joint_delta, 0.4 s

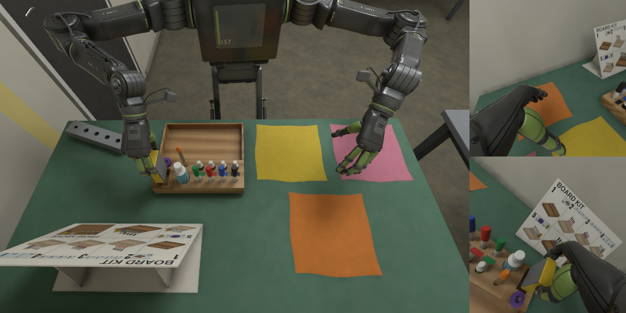R joints 101 65 -102 115 62 -64 59, 502 -277 167, 1 0 -100, 100 -1 1, 57, tips 15 11 124, 24 83 125, 7 83 125, -10 43 56, -22 41 51. L joints 78 69 -72 102 -88 53 -147, 522 257 203, -5 -46 -89, -99 11 0, 96, tips 15 12 123, 21 -106 124, 4 -106 125, -13 -107 122, -28 -104 102. Torso joints 396. Base. Camera 858 -33 760, -51 0 -86, 4 100 -2

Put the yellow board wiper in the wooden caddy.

R495501499501495504502485t501517498i499492499m500490498r500500500l500500500 B500500500
